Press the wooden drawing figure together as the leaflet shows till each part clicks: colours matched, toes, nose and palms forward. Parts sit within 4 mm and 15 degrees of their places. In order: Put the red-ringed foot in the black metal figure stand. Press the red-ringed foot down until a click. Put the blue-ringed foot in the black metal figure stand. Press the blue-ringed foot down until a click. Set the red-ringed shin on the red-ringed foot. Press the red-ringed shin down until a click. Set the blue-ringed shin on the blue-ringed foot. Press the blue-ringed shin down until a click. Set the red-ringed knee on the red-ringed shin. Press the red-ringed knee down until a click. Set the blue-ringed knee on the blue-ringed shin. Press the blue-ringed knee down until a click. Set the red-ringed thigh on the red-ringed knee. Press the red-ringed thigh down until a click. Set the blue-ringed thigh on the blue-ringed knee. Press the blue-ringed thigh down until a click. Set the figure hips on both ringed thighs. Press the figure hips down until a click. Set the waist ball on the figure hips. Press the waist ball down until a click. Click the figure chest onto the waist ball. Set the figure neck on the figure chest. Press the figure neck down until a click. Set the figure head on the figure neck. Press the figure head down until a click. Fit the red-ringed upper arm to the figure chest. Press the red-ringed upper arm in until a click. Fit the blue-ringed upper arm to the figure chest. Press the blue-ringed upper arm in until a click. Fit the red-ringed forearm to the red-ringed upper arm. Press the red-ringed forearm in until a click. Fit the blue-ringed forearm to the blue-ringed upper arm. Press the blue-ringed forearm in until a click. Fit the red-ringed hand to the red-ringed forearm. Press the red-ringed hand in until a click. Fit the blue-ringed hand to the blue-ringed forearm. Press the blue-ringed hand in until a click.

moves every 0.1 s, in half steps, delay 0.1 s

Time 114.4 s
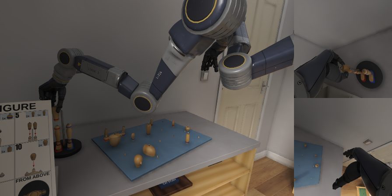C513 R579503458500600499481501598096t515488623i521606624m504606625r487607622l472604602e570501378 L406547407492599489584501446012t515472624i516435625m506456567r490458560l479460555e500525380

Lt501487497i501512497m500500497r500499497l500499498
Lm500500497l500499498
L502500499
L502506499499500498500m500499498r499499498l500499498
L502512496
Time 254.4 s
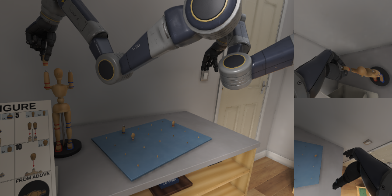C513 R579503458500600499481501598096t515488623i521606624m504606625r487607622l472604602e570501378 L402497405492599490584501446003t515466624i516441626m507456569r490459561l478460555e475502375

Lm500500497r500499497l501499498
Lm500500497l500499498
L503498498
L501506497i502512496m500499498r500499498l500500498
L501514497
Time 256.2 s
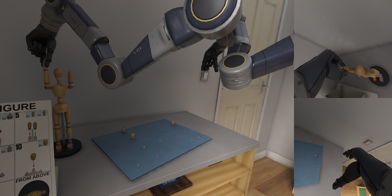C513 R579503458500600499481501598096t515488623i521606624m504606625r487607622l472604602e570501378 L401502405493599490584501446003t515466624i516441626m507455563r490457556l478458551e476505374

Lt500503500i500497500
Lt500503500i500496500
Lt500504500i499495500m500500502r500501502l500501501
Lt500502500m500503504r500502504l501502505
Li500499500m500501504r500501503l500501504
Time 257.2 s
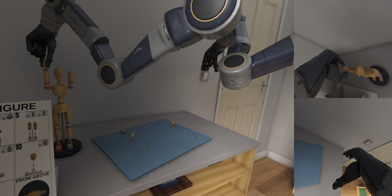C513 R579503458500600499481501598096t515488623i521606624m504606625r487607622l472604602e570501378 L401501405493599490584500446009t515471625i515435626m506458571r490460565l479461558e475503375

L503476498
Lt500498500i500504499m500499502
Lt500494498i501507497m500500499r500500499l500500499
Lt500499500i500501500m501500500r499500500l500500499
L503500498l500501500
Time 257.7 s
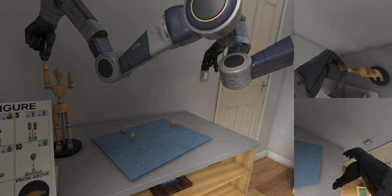C513 R579503458500600499481501598096t515488623i521606624m504606625r487607622l472604602e570501378 L401496405493599490584500446000t515464624i516444624m506457574r490460566l479461559e474501375

L503502498t500498501i500501501m500500501r500500501l500500501
L503504498t500496500i501505500
L502506496t500495500i501506500
L501506497t500499500
L500512496t501495498i501505497m500500499r500500499l500500499
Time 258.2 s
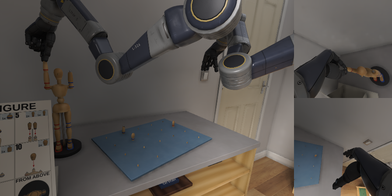C513 R579503458500600499481501598096t515488623i521606624m504606625r487607622l472604602e570501378 L401497405492599490584501446000t515463625i516445627m506457575r490460566l479461560e474502375

L497522495501500497500t501490496i501509496m500500497r500500497l501500497
L497526495t502486495i502510495
Lt502488496i502511496m500500497r500500497l501499497
Lm500500497r500500497l501500497
Lm500500497r500500497l500500498
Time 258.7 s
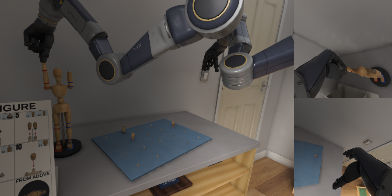C513 R580503458500600500481500598096t515488623i521606624m504606625r487607622l472604602e570501378 L400498404492599491584502446000t515462624i516445625m506457572r490460563l479461557e474502375

Lm500500497r500500497l500500498
L504514500t501494498i501506498m500500499r500500499l500500499
L510500501t500499500i500499500m500500502r500500502l500500501
L511492502t500501500i500498500m500500502r500500502
L506486501t500503500i500497500
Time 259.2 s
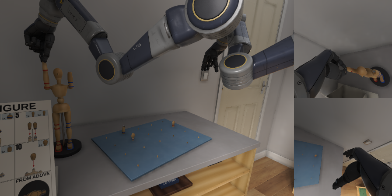C513 R579503458500600499481501598096t515488623i521606624m504606625r487607622l472604602e570501378 L401498405493599491584501446000t515462624i516445626m506456569r490460561l479461555e474502375

L508478502t500503500
L515470509
L525470520i499498500m500500502r500500502l501500502
L533478529i499498500l500500502
L541494535t500508500i499491500m500500502r500500502
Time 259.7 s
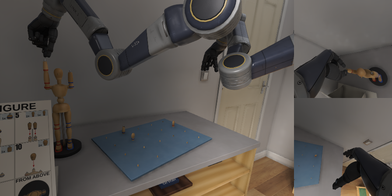C513 R579503458500600500481500598096t515488623i521606624m504606625r487607622l472604602e570501378 L405492409494599490584500446001t515465624i516441625m506456571r490460563l479461557e475498378

L550514537m500500502r500500502l500500502
L555532538498500501500
L560544538e535546506
L564554538
L565562539r500500501
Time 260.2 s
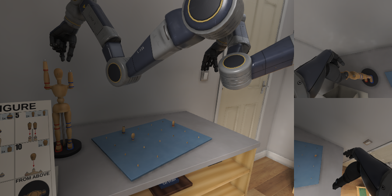C513 R579503458500600499481501598096t515488623i521606624m504606625r487607622l472604602e570501378 L419500420493599489584500446013t514473624i515433625m506456574r490460565l479461559e484509381

L565566539
L564570538
L563572536
L564572533
L563574531
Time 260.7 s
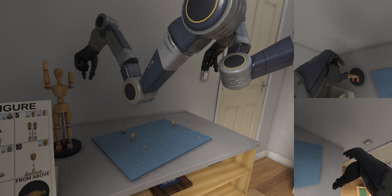C513 R579503458500600499481501598096t515488623i521606624m504606625r487607622l472604602e570501378 L434518430493599489584500446013t514473624i515433625m506456574r490460566l479461559e496521380

L561574532
L558576532498500501500
L558578532
L559578529
L558576527
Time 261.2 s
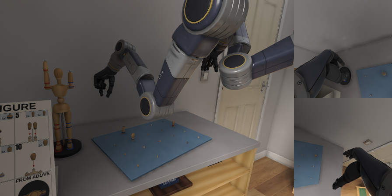C513 R579503458500600499481501598096t515488623i521606624m504606625r487607622l472604602e570501378 L452542440493599488584500446013t514473624i515433625m506456574r490460566l479461559e511533373

L552574526
L548568524
L543562520
L537556517
L531550516
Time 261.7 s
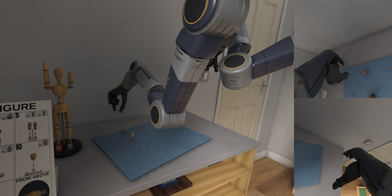C513 R579503458500600499481501598096t515488623i521606624m504606625r487607622l472604602e570501378 L465561447493599488584500446013t514473624i515433625m506456574r490460566l479461559e518537369

L526542512
L521536508
L515530505
L511520502
hold
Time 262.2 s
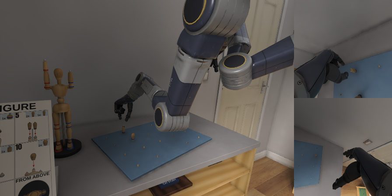C513 R579503458500600499481501598096t515488623i521606624m504606625r487607622l472604602e570501378 L471572450493599488584500446013t514473624i515433625m506456574r490460566l479461559e520538368

hold
hold
hold
L501520497
L501540497
L501546497
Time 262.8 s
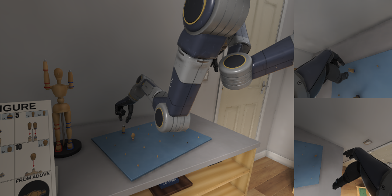C513 R579503458500600499481501598096t515488623i521606624m504606625r487607622l472604602e570501378 L471575450493599488584500446013t514473624i515433625m506456574r490460566l479461559e520538367

L502542496
L502530496
L501514497
L501504497
hold
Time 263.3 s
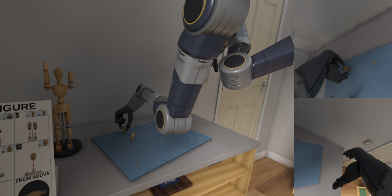C513 R579503458500600499481501598096t515488623i521606624m504606625r487607622l472604602e570501378 L471585450493599488584500446013t514473624i515433625m506456574r490460566l479461559e520539366

hold
Lt500495500i500505500
hold
Li500505500
Lt501496500i501506500
Li501505500
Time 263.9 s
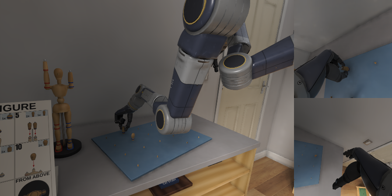C513 R579503458500600499481501598096t515488623i521606624m504606625r487607622l472604602e570501378 L470585450493599488584500446006t515469624i515438626m506456574r490460566l479461559e520539366

Lt500496500i500506500
Lt500497499i500504498r500500499
Lt500493498i501508497m500500498r500500498l500500498
L503500498t501489496i502511495m500500497r500500497
Lm500500497r500500497l501500497
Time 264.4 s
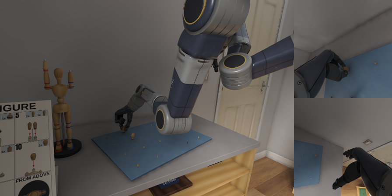C513 R579503458500600499481501598096t515488623i521606624m504606625r487607622l472604602e570501378 L470585450493599489584500446003t515467624i516441625m506456573r490460565l479461558e521539366

Lt502488496i502511496m500500497r500500497
Li502511497m500500497r500500497l501499498
Lt501489497m500500497r500500497l500500498
hold
Lm500500497r500500497l500500498
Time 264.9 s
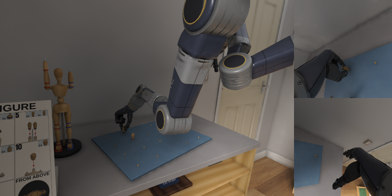C513 R579503458500600499481501598096t515488623i521606624m504606625r487607622l472604602e570501378 L471585450493599489584500446003t515466624i516441626m507456568r491460561l479460555e521539366

L502490499t501492498i501509497m500500497l500499498
L502478499t501493498i501508497m500500497r499499498l500499498
L500466496t501494499i501506498l500499499
L495456492t501495499i501505499r499498500
L487448487t501495499m500500501l500500501
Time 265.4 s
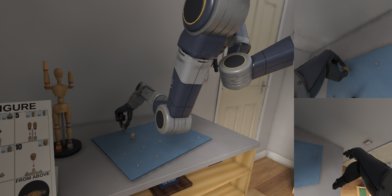C513 R579503458500600499481501598096t515488623i521606624m504606625r487607622l472604602e570501378 L470581449492599489584500446003t515467624i516442625m507456565r490460558l479459552e520539366

L480442484t501496499i500504499m500500502r500499502
L474436481m500500503l500501502
L469428477r500500502
L467422474m500500502l501500502
L462414470t500497499r500501501l501500501e470488517
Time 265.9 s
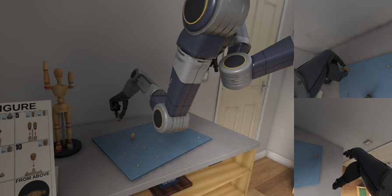C513 R579503458500600499481501598096t515488623i521606624m504606625r487607622l472604602e570501378 L463562444493599489584500446004t515467624i516441626m507456567r490458560l478460554e517537368

L460410466m500500501e465484520
L457410466m500500501r500500501l500500501
L455410467501500497500i501503499r500500501
L454412465
L454412465
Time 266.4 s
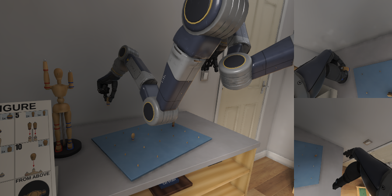C513 R579503458500600499481501598096t515488623i521606624m504606625r487607622l472604602e570501378 L452540436493599489584500446004t515468624i516441626m507456569r490459561l478460556e509533372

L454412465
L452412462
L452414462
L454420465
L457428466502500499500
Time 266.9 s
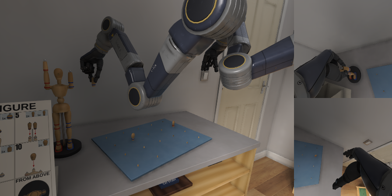C513 R579503458500600499481501598096t515488623i521606624m504606625r487607622l472604602e570501378 L438516427494599489584499446004t515468624i516441626m507456569r490459562l478460556e496522380

L460436466
L462442470
L466452472
L470462474
L473474477
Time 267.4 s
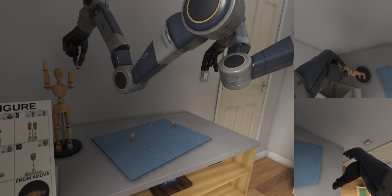C513 R579503458500600499481501598096t515488623i521606624m504606625r487607622l472604602e570501378 L425498418495599490584499446004t515468624i516441626m507456569r490459562l478460556e484508382

L478488481
L484498486501498502500
L495500492
hold
hold
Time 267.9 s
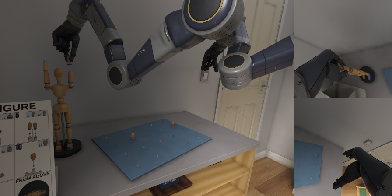C513 R579503458500600499481501598096t515488623i521606624m504606625r487607622l472604602e570501378 L420497414494599490585500447004t515468624i516441626m507456569r490459562l478460556e482507381

hold
Lt501492498i501507498
Lt501488496i501511496m500500498r500499498l501500498
Li501512496m500500497r500500497
Lt501489497r500500497l501499498
Lm500500497r500499497l500499498
